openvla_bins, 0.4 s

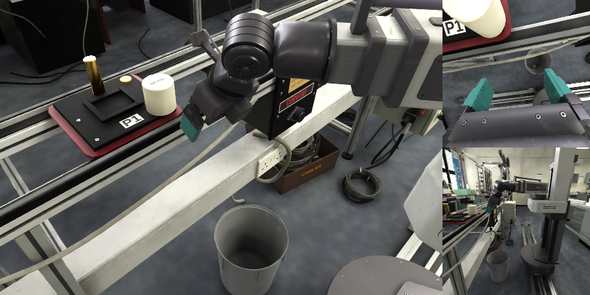R -17 -54 593, -29 43 85, 74 -47 49, 94. Camera 1206, 0 -73 -69

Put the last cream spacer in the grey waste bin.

109 125 129 132 125 132 255
